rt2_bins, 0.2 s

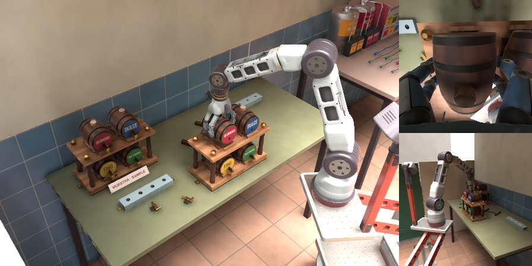R 751 -226 261, -1 -1 -100, -81 -59 2, 95, tips 19 -56 147, 18 55 147, -18 55 147, -18 -56 147. Base. Camera 925 1134 1329, -5 -78 -63, -100 6 0

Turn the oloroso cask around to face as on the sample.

0 128 128 122 128 127 128 94 128 128 128 128 128 128 128 128 128 128 128 128 128 128 128
